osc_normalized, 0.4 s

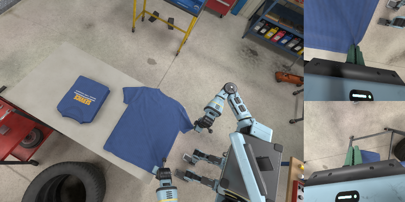R 345 -197 846, -1 0 -100, 1 100 0, 3. L 475 255 844, 1 -1 -100, -100 -2 -1, 3. Base. Camera 705 311 2043, 5 -40 -91, -87 -47 15

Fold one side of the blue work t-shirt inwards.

[0.088, 0.003, 0.342, 0.000, 0.000, 0.000, 1.00, 0.030, 0.003, 0.120, 0.000, 0.000, 0.000, 0.98, 0.000, 0.000, 0.000]
